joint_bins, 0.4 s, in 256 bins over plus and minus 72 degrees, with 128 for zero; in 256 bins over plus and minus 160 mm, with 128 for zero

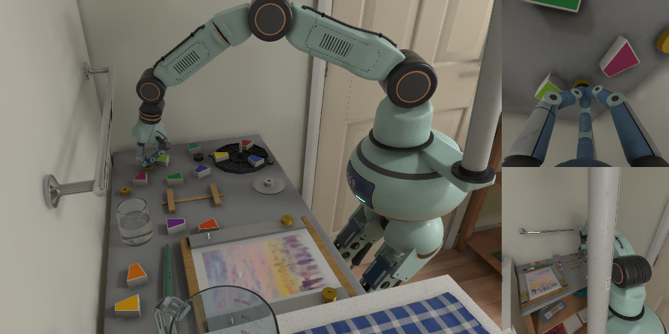R joints 17 53 66 -5 40 -12, 638 -229 850, 19 -15 -97, 98 -2 20, 0, tips 0 -5 145, 4 4 146, -5 3 147. Torso joints 275. Base. Camera 598 806 1425, -23 -83 -51, -96 26 0

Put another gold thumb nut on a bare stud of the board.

128 123 132 128 129 128 91 128 128 128 128 128 128 128 128 128 128 128 128 128
